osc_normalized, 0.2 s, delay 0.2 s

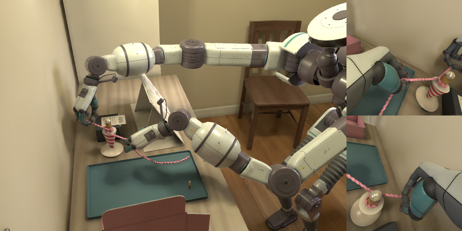R 1028 -449 934, -3 -1 -100, 88 47 -3, 0, tips 24 47 134, 28 66 136, 9 55 81. L 924 -269 904, 27 -68 -69, -93 -38 0, 0, tips 21 -51 153, 33 -62 154, 9 -62 155. Base. Camera 1269 715 1759, -40 -71 -57, -87 50 0

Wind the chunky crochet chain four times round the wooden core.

[-0.223, -0.010, 0.003, 0.000, 0.000, 0.000, 1.00, 0.000, 0.000, 0.000, 0.000, 0.000, 0.000, 0.000, 0.000, 0.000, 0.000, 0.000, 0.000, 0.000, 0.000, 0.000, 1.00, 0.000, 0.000, 0.000, 0.000, 0.000, 0.000, 0.000, 0.000, 0.000, 0.000, 0.000, 0.000]
